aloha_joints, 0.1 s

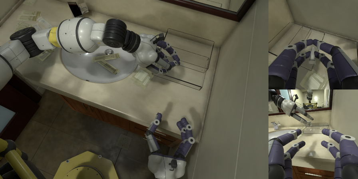R joints -14 -6 1 139 47 -51 53, 627 -165 897, 85 53 -2, 53 -84 -7, 83, tips 29 -60 235, 29 48 235, -29 48 235, -29 -49 235. L joints 63 30 -57 103 -124 62 -73, 851 17 933, 54 -57 -62, -73 -69 1, 0, tips 29 8 236, 29 -12 237, -29 -17 235, -29 11 236. Torso joints 552. Camera 363 -166 1682, 31 27 -91, 68 -73 2
[1.101, 0.530, -1.001, 1.803, -2.157, 1.077, -1.276, 0.00, 0.029, 0.008, 0.236, 0.029, -0.012, 0.237, -0.029, -0.017, 0.235, -0.029, 0.011, 0.236, -0.239, -0.099, 0.017, 2.420, 0.815, -0.883, 0.917, 0.41, 0.029, -0.060, 0.235, 0.029, 0.048, 0.235, -0.029, 0.048, 0.235, -0.029, -0.049, 0.235, 0.552]

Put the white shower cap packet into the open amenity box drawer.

[1.115, 0.508, -1.002, 1.734, -2.147, 1.052, -1.317, 0.00, 0.029, -0.005, 0.230, 0.029, 0.008, 0.228, -0.029, 0.000, 0.229, -0.029, -0.006, 0.228, -0.087, -0.144, 0.003, 2.420, 0.607, -1.116, 1.088, 0.34, 0.029, -0.048, 0.235, 0.029, 0.042, 0.235, -0.029, 0.042, 0.235, -0.029, -0.044, 0.235, 0.552]
